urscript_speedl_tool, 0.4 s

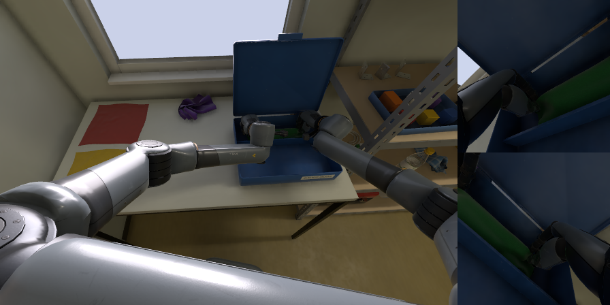R 310 643 557, -1 97 22, -20 -22 95, 0, tips 16 39 124, 24 53 125, 6 50 125, -13 48 121. L 93 646 540, -5 98 21, 20 21 -96, 0, tips 16 -38 125, 24 -54 125, 6 -52 127, -13 -48 121. Base. Head 10 56. Camera 1478, 0 83 56, 100 0 0

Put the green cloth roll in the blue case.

speedl(in_tool([0.000, 0.001, 0.005, 0.01, 0.01, 0.00]), a=5) # right
rq_move(255) # right
set_thumb([0.000, 0.000, 0.000]) # right
set_index([0.000, 0.000, 0.000]) # right
set_middle([0.000, 0.000, 0.000]) # right
set_ring([0.000, 0.000, 0.000]) # right
speedl(in_tool([0.000, -0.002, 0.004, -0.01, -0.01, 0.00]), a=5) # left
rq_move(255) # left
set_thumb([0.000, 0.000, 0.000]) # left
set_index([0.000, 0.000, 0.000]) # left
set_middle([0.000, 0.000, 0.000]) # left
set_ring([0.000, 0.000, 0.000]) # left
set_base([0.000, 0.000, 0.000])
set_head([0.00, 0.00])
